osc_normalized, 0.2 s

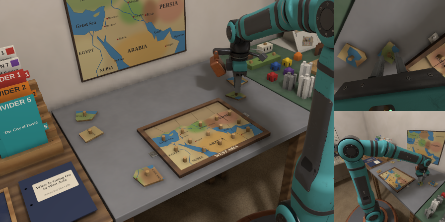R 578 62 43, 0 0 -100, -98 18 0, 28. Camera -534 419 702, 83 -6 -55, -11 -99 -6

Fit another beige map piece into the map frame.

[0.003, 0.008, -0.066, 0.000, 0.000, 0.000, 0.48]
